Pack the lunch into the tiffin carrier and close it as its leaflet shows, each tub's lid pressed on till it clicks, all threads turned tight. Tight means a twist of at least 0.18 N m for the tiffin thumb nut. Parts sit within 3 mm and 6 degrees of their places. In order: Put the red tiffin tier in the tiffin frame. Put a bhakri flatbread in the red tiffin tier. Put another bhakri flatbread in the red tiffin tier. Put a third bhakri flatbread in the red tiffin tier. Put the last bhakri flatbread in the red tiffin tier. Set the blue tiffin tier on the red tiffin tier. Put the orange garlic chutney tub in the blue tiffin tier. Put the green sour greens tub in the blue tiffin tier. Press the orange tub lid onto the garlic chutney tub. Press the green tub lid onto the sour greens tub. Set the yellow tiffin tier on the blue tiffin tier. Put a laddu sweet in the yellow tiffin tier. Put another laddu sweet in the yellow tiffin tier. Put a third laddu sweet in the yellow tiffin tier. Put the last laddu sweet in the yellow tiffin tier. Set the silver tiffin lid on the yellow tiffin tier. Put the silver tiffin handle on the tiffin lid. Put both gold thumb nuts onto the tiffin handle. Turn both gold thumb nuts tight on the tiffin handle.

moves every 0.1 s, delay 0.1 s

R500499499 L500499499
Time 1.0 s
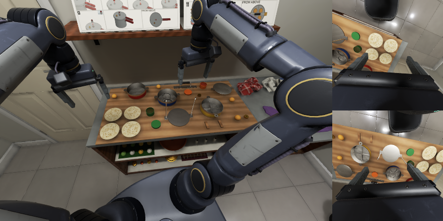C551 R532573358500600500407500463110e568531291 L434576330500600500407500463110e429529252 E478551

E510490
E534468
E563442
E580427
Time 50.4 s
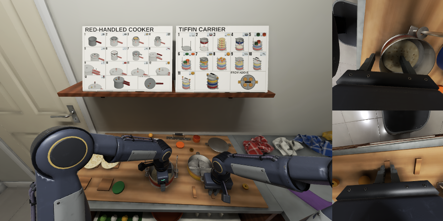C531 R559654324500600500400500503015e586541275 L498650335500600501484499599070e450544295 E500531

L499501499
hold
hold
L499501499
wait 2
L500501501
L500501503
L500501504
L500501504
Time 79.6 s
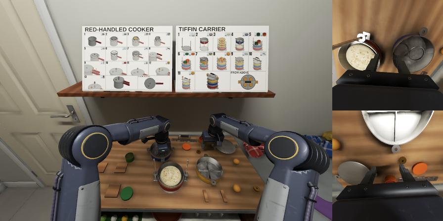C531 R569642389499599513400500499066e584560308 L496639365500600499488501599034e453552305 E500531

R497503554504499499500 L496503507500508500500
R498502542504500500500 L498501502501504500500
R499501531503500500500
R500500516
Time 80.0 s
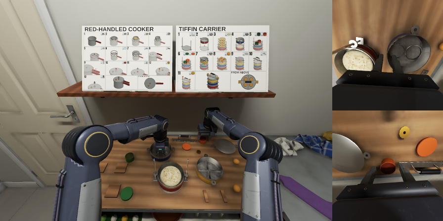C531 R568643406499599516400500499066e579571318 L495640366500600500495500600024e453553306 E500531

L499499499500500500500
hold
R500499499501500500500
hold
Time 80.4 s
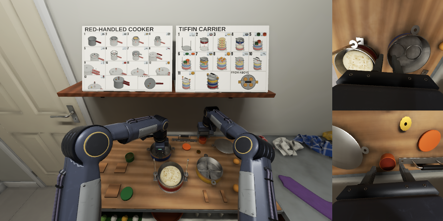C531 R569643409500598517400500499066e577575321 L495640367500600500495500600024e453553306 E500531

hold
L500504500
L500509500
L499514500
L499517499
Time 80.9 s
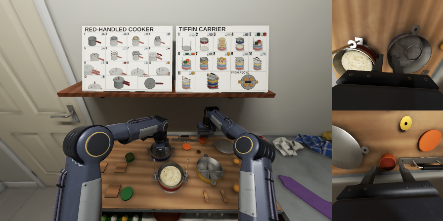C531 R569643409500598518400500499066e577575321 L495642367500600500495500600024e453554308 E500531

L499516499
L499512499
L499506499
hold
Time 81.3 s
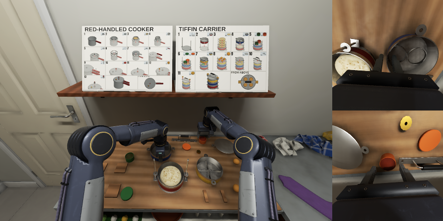C531 R569643409500598518400500499066e577575321 L495649367500600500495500600024e454556309 E500531

L500500499
L500500499500500499476
hold
hold
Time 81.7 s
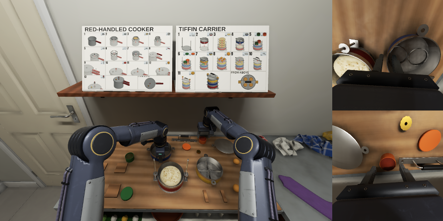C531 R569643409500598518400500499066e577575321 L495649367501600500495500600024e454556309 E500531

hold
hold
hold
hold
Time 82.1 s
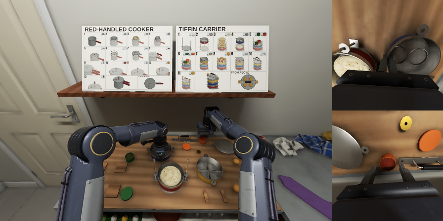C531 R569643409500598518400500499066e577575321 L495649367501600500496500600004e454556309 E500531

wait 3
L499488499
L500477497
L503468490
L506467480500501500500
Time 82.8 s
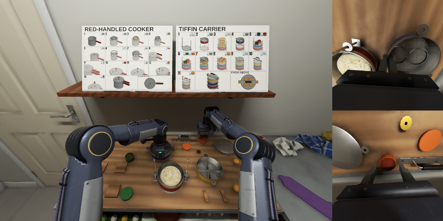C531 R569643409500598517400500499066e577575321 L495643366501600500495500600004e453553306 E500531

L509466469
L511466462500501500500
L511464461
L512462463500501500500
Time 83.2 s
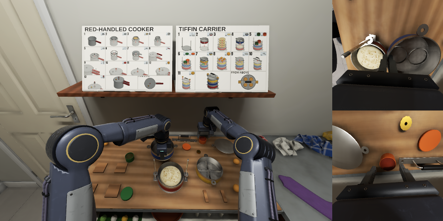C531 R569643409500598517400500499066e577575321 L499629353501600500497500600004e450544295 E500531

R499499499 L513459467500502500500
L515457470
L515457471
L513461469500501500500
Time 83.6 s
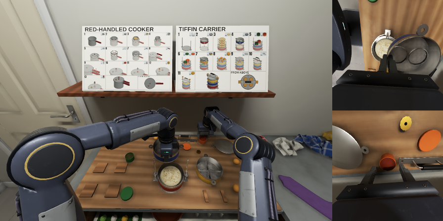C531 R568643409500598517400500499066e577575321 L505612340501600500498500600004e449539286 E500531

L509470466
L505481467501501500500
L502498476
L500511486500501500500
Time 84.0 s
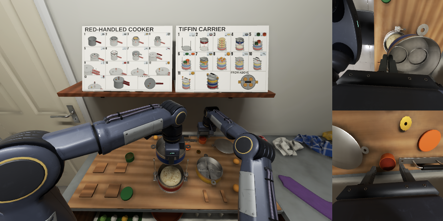C531 R568643409500598517400500499066e577575322 L509602327501600500500500600004e447537278 E500531

L499518494
L499519498
L499512499
L499504499
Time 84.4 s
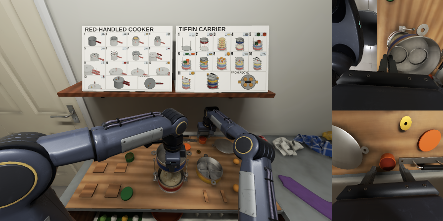C531 R568643409500598517400500499066e577575322 L509609325500600499500501600004e447537279 E500531

hold
hold
L500502499
L500507499501501500500
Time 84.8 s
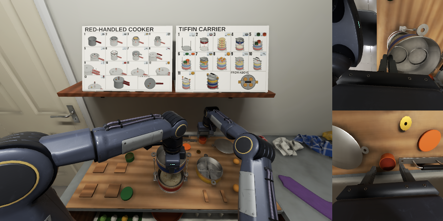C531 R568643409500598518400500499066e577575322 L509610325501600500500500600004e447537279 E500531

L499512500
L499514500
L499512499e505500501
L500509498
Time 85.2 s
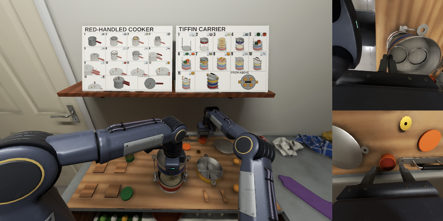C531 R568643409500598518400500499066e577575321 L509615325500600500501500600004e447537280 E500531

L500508498
L499508499
L499508499
L500507500
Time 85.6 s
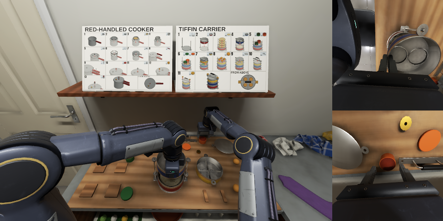C531 R568643409500598518400500499066e577575322 L509620325500600500501500600004e449537280 E500531

L500504499
L499501499
hold
hold
L499508499
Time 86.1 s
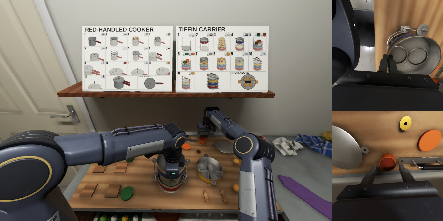C531 R568643409500598518400500499066e577575322 L509621325500600500501500600004e449537281 E500531

L500519499
L500529499
L499532499
L499525499
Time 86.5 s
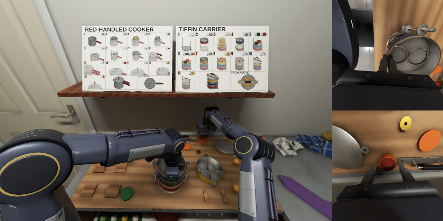C531 R568643409500598518400500499066e577575322 L509630325500600500501500600004e451539284 E500531

L499514499
L500505499
hold
hold
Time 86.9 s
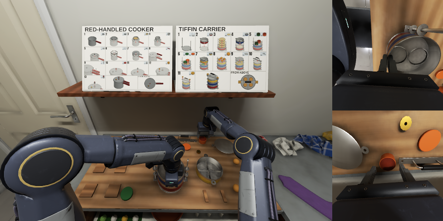C531 R568643409500598518400500499066e577575322 L509636325500600500501500600004e452539286 E500531

hold
L499499499500500500516
hold
hold
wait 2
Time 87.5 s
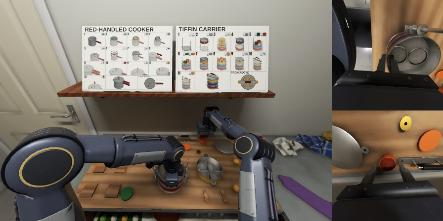C531 R568643409500598518400500499066e577575322 L509636325500600500501500600020e452539286 E500531

hold
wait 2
R499503499 L500487499
R499508499 L499475499
R499511499 L498467499500498500500
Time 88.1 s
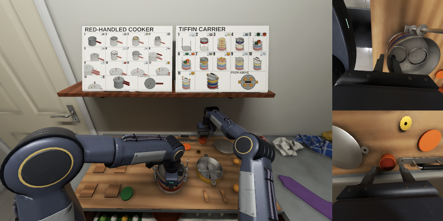C531 R568645409500598518400500499066e577575322 L509632325500600500501500600020e451539284 E500531

R500512499 L494468498500496500500
R500512499 L481479495500492500500
R500510499500500500483 L465494494500489500540
R499506499 L452505499500487501540
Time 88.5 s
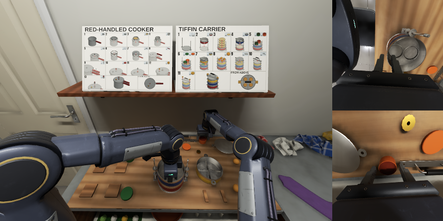C531 R568650409500598517400500499066e577577323 L504622324500600500493500600020e444537277 E500531

L447510506500487500540
L449512518500486500540
L454512528500486500527
L458512537500487501500
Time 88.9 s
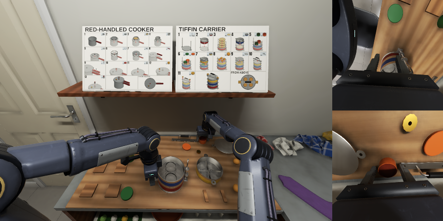C531 R568651410500598517400500499066e578577323 L483626329500600500474500596060e437537274 E500531

L462511539500488501500
L471509533501491500500
L479507524501494500500
L489503512
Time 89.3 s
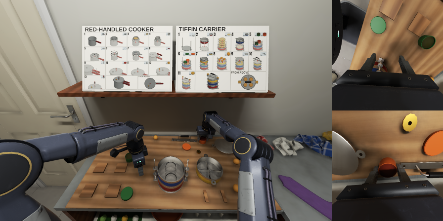C531 R568651409500598517400500499050e577577323 L469631343500600500459500591066e436539280 E500531

hold
hold
L500500499500499500500
L500500499
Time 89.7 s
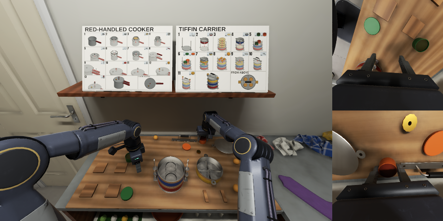C531 R568651409500598517400500499050e577577323 L467631345500600500458500591066e436539281 E500531

hold
hold
hold
L501499499
hold
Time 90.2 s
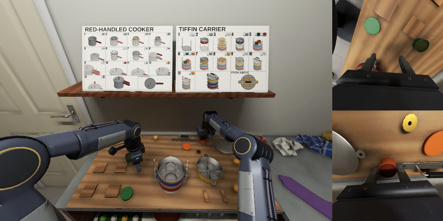C531 R568651409500598517400500499050e577577323 L467632345500600500457500590066e436539281 E500531

hold
hold
R500489499 L496502504500497500500
R499479498 L492504509500493500500
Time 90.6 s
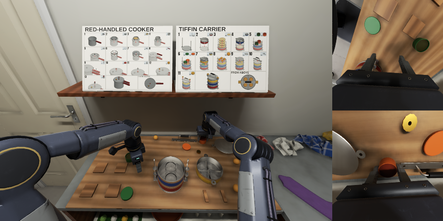C531 R568650409500599517400500499050e577577322 L467632346500600500456500590066e436540282 E500531

R493474493 L486507517500488500500
R485475485 L482509523501485500500
R476476476e500474483 L480511525500483500500
R469476468e499470478 L479512526500482500500
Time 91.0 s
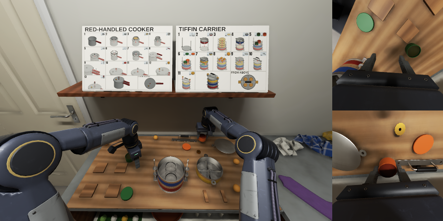C531 R563640404500598518400500499050e577568317 L460636355500600500438500579066e437542288 E500531

R466478465500501500500e497470477 L479512526501482500500
R465480464 L479511527501482500500
R465482464 L480510525500483500500
R464484463 L482510523500485500500
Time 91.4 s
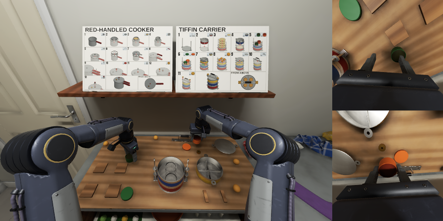C531 R549632389500598518400500499050e575556307 L451641366500600500420500560066e438547297 E500531

R463485463 L487508516501488501500
R464486463 L493505509501492501500
R464488462 L497502503501495500500
R463489462
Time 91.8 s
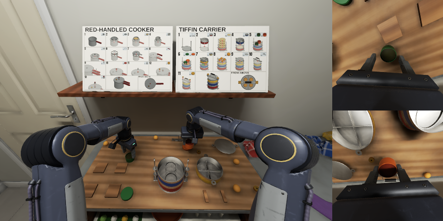C531 R533626374500598518400500499050e572548298 L447644371500600500413500549066e439550301 E500531

R462492462 L500499499500500500500
R463493463500501500500
R464495464
R466496466
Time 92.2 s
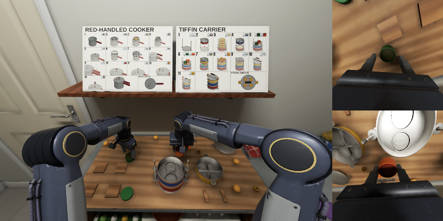C531 R518624358500598518400500500050e568543291 L447644371500600500413500549066e439550301 E500531

R474498473
R481498479
R491499489
hold
